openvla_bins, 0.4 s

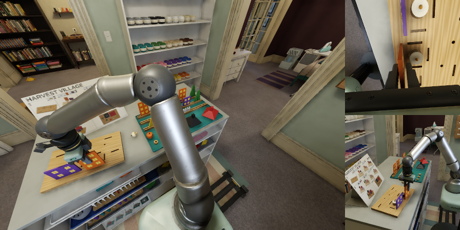R -377 199 519, 0 72 69, -42 -63 66, 15. Base. Head -29 44. Camera 600, 0 -72 -69

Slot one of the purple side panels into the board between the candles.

133 82 92 128 128 128 61 128 128 128 128 128
